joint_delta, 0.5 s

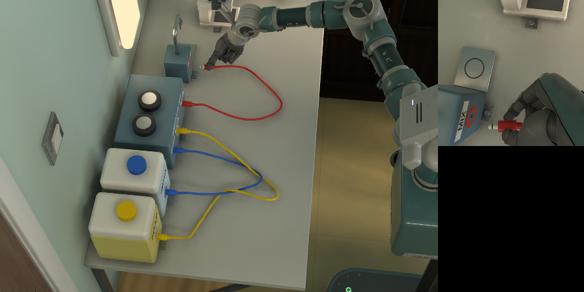R joints 101 70 -123 68 -80 45 -71, 613 -523 53, 57 50 -66, -4 -78 -63, 1, tips 9 35 124, 16 57 126, 7 45 63, -10 43 56, -22 42 51. Torso joints 630. Base. Camera 332 796 1736, 11 -52 -85, -99 -13 -4

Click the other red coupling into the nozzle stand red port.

R504469499579214563810499t511529488i506473487m500500500r500499500l501499501 B500500500
